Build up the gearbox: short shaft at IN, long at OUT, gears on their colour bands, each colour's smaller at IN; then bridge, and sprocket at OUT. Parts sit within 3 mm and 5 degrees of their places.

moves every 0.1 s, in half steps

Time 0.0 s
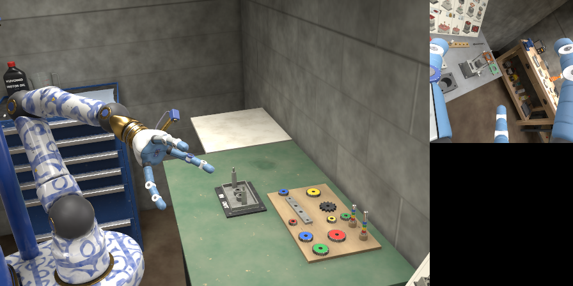C524 R476609449569530434441470425142t500418647i571541647m429541647e361593531

hold
R500498500t500506500i495497500m505497500
R500496500t500512500i490494500m510494500
Rt500511500i490494500m510494500
Rt500509499i491495499m509495499
Rt500506500i491495500m509495500
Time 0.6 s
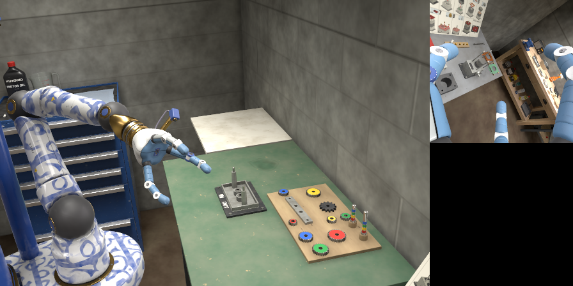C524 R476608449569530434441470425120t500431647i559534647m441534647e361593531

Rt500505500i490495500m510495500
Rt500506500i490494500m510494500
Rt500507500i490494500m510494500
Rt500508500i490494500m510494500
R500498500t500508500i490494500m510494500
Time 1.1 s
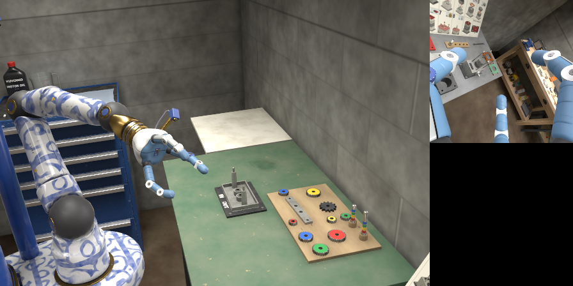C524 R476608449569530434441470425091t500442647i544525647m456525647e361593531

R500492500t500508500i490494500m510494500e500492500
R500478500t500508500i490494500m510494500e500478500
R501464498t500508500i489494500m511494500e500464500
R501454498t500511500i489494500m511494500e499458497
R500452500t500512500i489494500m511494500e499458497
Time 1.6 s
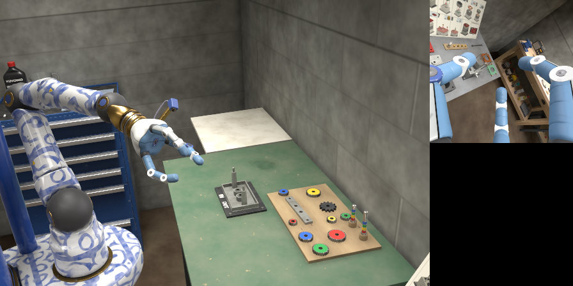C524 R476602449569530434441470425061t500453647i530517647m470517647e361586530

R500460500t500512500i491494500m509494500e500460500
R500472500t500512500i495497500m505497500e502466505
Rt500513500i497498500m503498500e502484505
Rt500502499i496498498m504498498
R500500500t500510496i485491493m515491493
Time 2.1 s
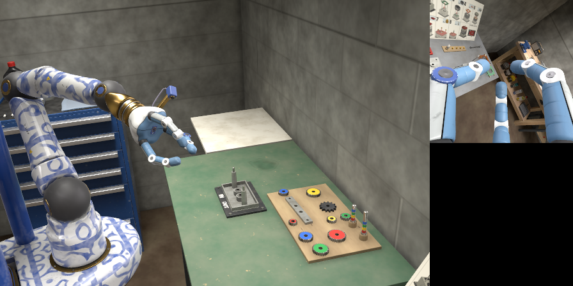C524 R476595449569530434441470425033t500473647i520511647m480511647e361579531

Rt500504500i499500500m501500500
Rt500507499i494497498m506497498
Rt500497502i507504503m493504503 B502502500
R500500500t500500501 B508509500
B518520500
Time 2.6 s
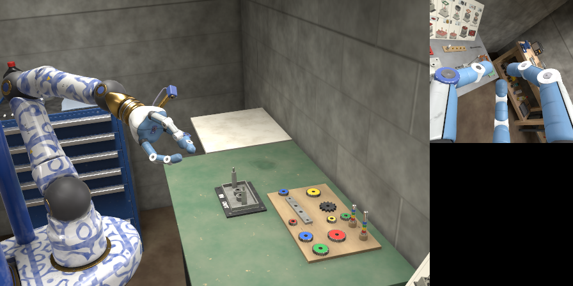C524 R476595451569530434441471425025t500477646i516510646m484510646e362579533

B527530500
B534538500
B537541500
B537541500
B534537500
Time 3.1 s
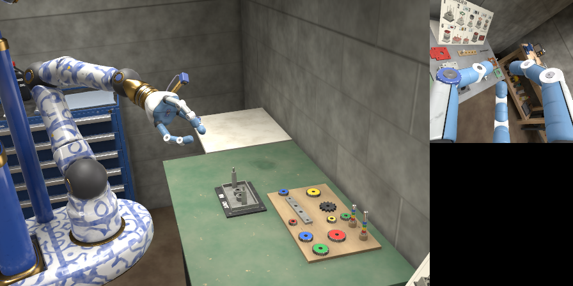C524 R481595478569530434441470425027t500478646i519511646m481511646e367580559

B527529500
B518519500
B508508500
B505501500
B511499500
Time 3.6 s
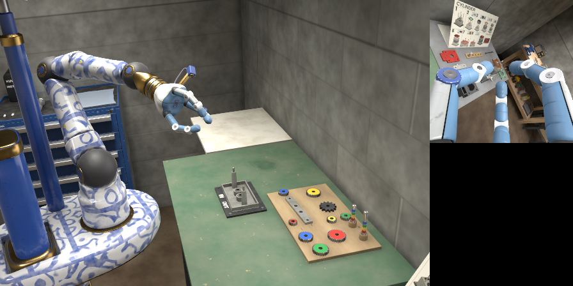C524 R484595489569529434441470425027t500478646i519511646m481511646e370580571

B521498500
B529498500
B536498500
B541498500
B544497499
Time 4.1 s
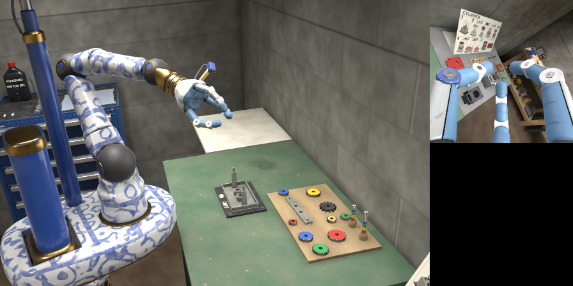C524 R499595497569530434441470425027t500478646i519511646m481511646e385580579

B545497499
B545497500
B543497500
B539497500
B533498500
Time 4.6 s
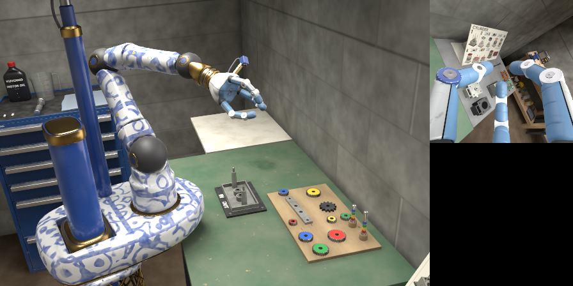C524 R521595507569530434441470425027t500478646i519511646m481511646e406580589

B527499500
B518499500
B510499500
hold
hold
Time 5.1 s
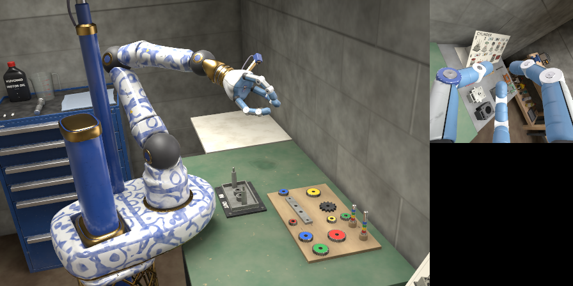C524 R529595511569530434440470425027t500478646i519511646m481511646e414580593

hold
hold
hold
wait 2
R502498501499498502500
R507496503498496506500
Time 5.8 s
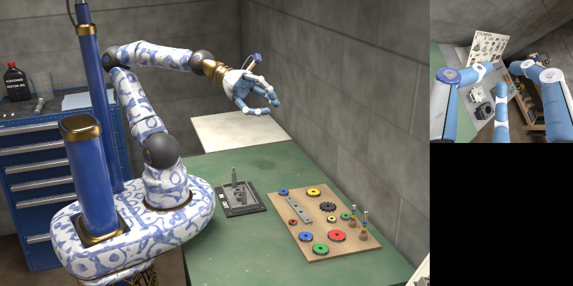C524 R528595511569530434441470425027t500478646i519511646m481511646e414579592

R515492506494494510500
R524486509490488515500e512482485
R534482513488484521500e516476476
R539480515484480526500e517468466
R547476518480474531500e519462456
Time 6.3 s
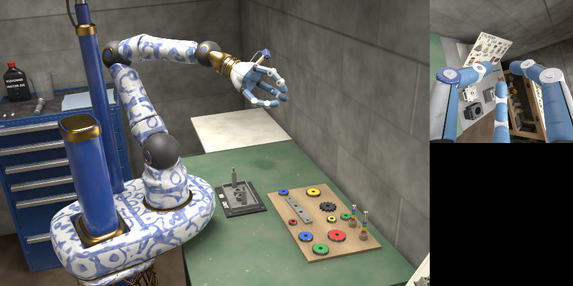C524 R536591514571535439457453423027t500478646i519511646m481511646e417573587

R552474520478470534500e525460452
R559474525476464536500e532458446
R565476527473458537500e536458439
R566490517474456539500e547456424
R572514502476452544500e561454408
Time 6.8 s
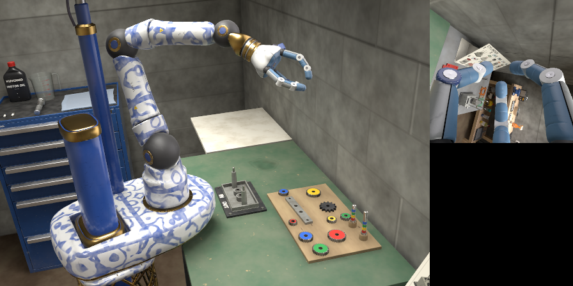C524 R552586521575549455504429430027t500478646i519511646m481511646e427562571

R578536492478446547500e578456397
R583554491478442547500e592466400
R585570496478438547500e607480406
R585586503476436546500
R586602512474430546500
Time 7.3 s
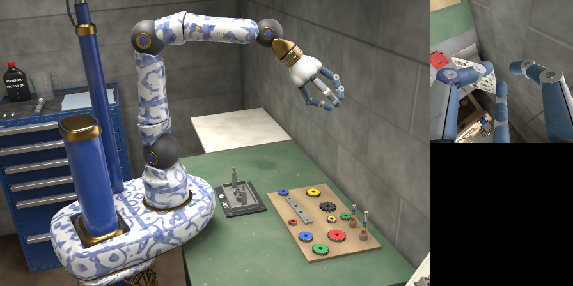C524 R574603520563575481567434466027t500478646i519511646m481511646e454554545

R581614518475426544500e631522443
R573622526476424540500e631534461
R564628533477424536500e626544478
R555632541480424535500e622554489
R544632543481428533500e613562501
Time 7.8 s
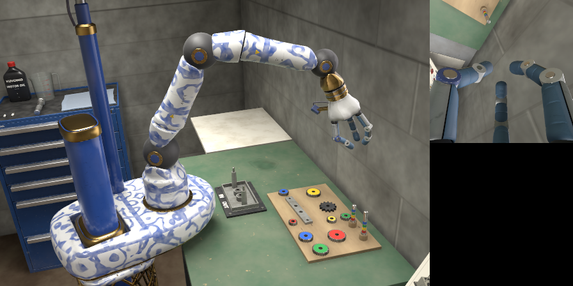C524 R592637529537593499587466535027t500478646i519511646m481511646e489565535

R531628546484430530500e601566511
R521620545487434527500e587566519
R513612544489436524500e576566525
R508600542490444520500e561560526
R502586535494452517500e549554523
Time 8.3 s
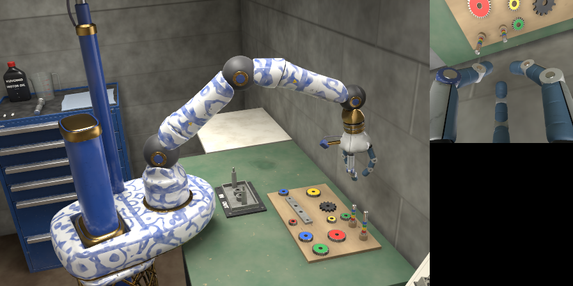C524 R597670541511599502555493583027t500478646i519511646m481511646e512583540

R499572530494460515500e539546521
R498556523496468511500e529538520
R496540516497476507500e520528516
R496522509498486506500
R498508506
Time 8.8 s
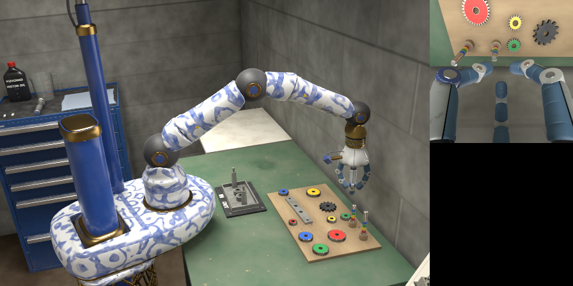C524 R596684546500600500531500595027t500478646i519511646m481511646e520592545

hold
hold
hold
R503516493
R506534485
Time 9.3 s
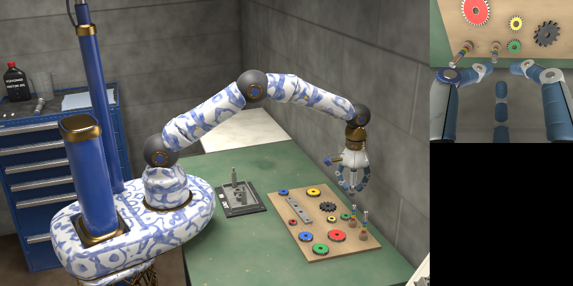C524 R596685546500600500530500595027t500478646i519511646m481511646e520593545

R506542483502500501500
R506542485
R504542491
R501540496t500503500i498499500m502499500
R500532500t500505500i496498500m504498500
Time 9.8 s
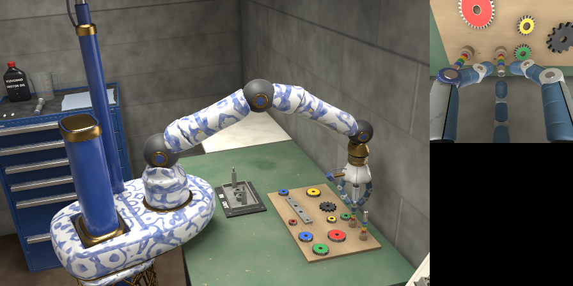C524 R598698543499600500530500595025t500480647i518510646m482510646e524600543

R500520500t500505500
Rt500505500i496498500m504498500
Rt500505500i496498500m504498500
Rt500505500i496498500m504498500
Rt500505500i496497500m504497500
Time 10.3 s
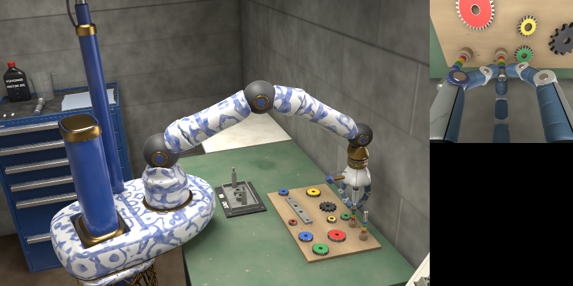C524 R598699543500600500530500595011t500488647i512507647m488507647e524601543

Rt500505500i496497500m504497500
Rt500501499i499499499m501499499
Rt500506496i492495495m508495495
Rt500512493i484491490m516491490
Rt500516491i480489487m520489487
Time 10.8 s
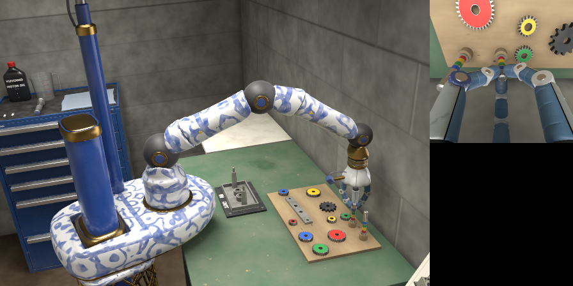C524 R598699543500600500530500595006t500490646i510506646m490506646e524601543

Rm519489487
R500498500t500514492
R500488500
R500472500
R498456499
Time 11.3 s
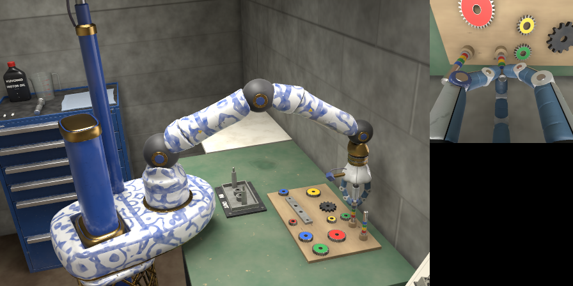C524 R598696543500600500530500595006t500490646i510506646m490506646e524599543

R495446502500500496500
R480450514500500483500
R458460525501500470500
R434468539504500463500
R415476549504500463500
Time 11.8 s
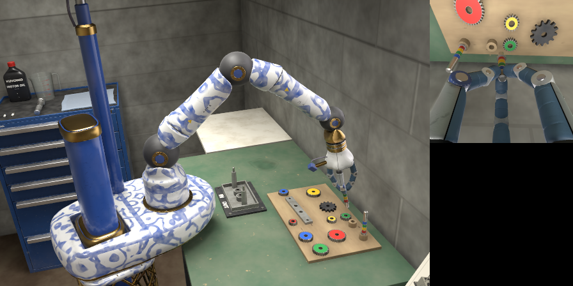C524 R590685548520598502529493595006t500491646i510506646m490506646e509579545

R406484556505500465500
R406490556506500472500
R408492555508500486500
R410494555507498498500
R409496557507498505500
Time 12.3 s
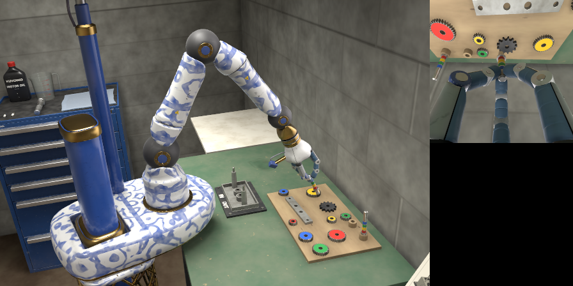C524 R566682564540592507526481595006t500491646i510506646m490506646e487564550

R411496558507498509500
R411498558506498511500
R412500556506498511500
R411500558506498511500
R411502558506498511500
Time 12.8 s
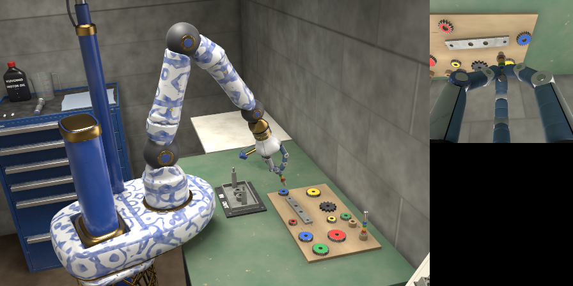C524 R539681581532594514527477594006t500491646i510506646m490506646e473558553

R413504559504498512500
R416506557502498516500
R413510559499498519500
R413514559497498520500
R422520551494498521500
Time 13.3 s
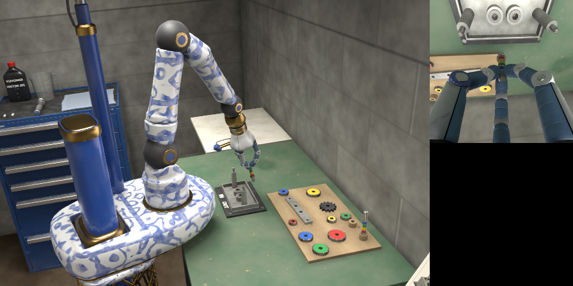C524 R515684596518597513529482594006t500491646i510506646m490506646e466557556

R433524545489500524500i480491487
R455528534484500526500
R474528522482500525500
R489520511487500516500e528516539
R497510503
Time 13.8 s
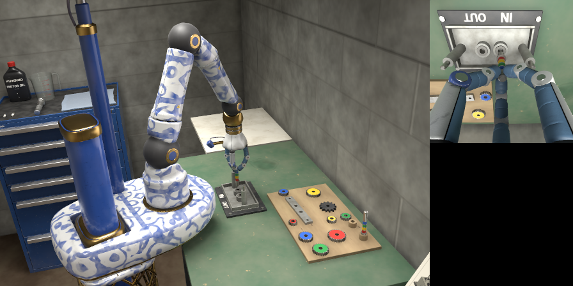C524 R506690602500600500531500595006t500491646i510506646m490506646e472561567

R500502500499498502500
hold
hold
hold
R500500500
R501504498
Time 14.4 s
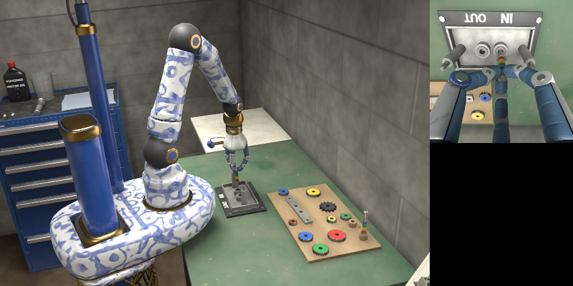C524 R506690602500600500530500595006t500491646i510506646m490506646e473561568

R501508498503500499500
R501510498
R499510497503500499500
R501510498
R501508498
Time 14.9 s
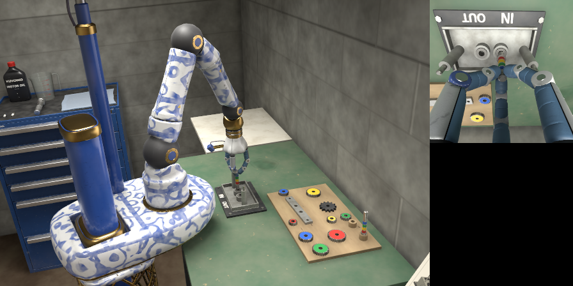C524 R506693602501600502530498595006t500491646i510506646m490506646e475562568

R500506500
R500504500
R500504500
R500508500
R500510500
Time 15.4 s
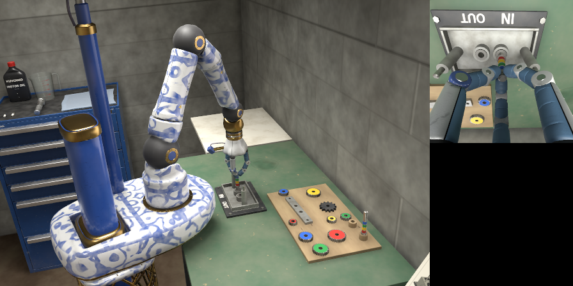C524 R506695602500600502530498595006t500491646i510506646m490506646e476563569

R500510500
R500510500
R500510500
R500508500
R501506498
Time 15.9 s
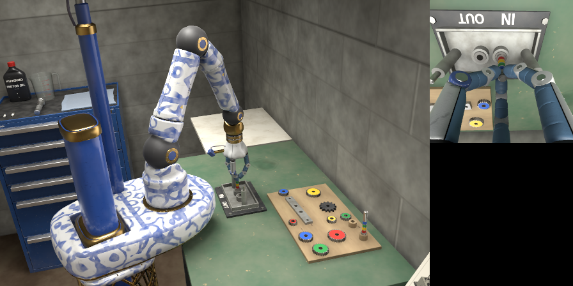C524 R506698602500600502530498595006t500491646i510506646m490506646e478564571

R501504498
R500502500
hold
hold
R500498500t500511494i484492490m516492490
R500496500t500504498i494497497m506497497
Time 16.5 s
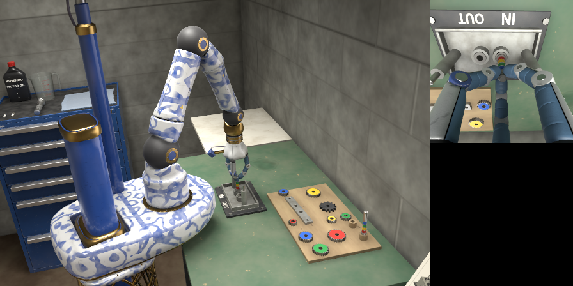C524 R506699602501600502530498595006t500490646i510506646m490506646e478564572

R500494500t500499500i501500500m499500500
R500490500501502498500t500499500i501501500m499500500
R499466497509502488500t500498500i501501500m499501500
R503442493519500479500t500501499i499500499m501500499
R529440470518500477500t500497500i501501500m499501500
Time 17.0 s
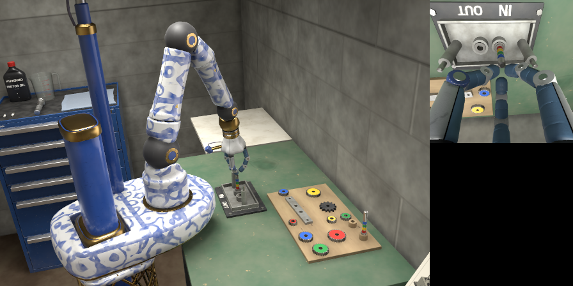C524 R506691601509599509530489595010t500488646i512507646m488507646e471560565

R558454450511500478500t500496500i502501500m497501500
R578472438505500482500t500490501i507504501m492504501
R584484432500502483500m494503500
R587490431498502484500
R586492433496502488500i502501500m498501500
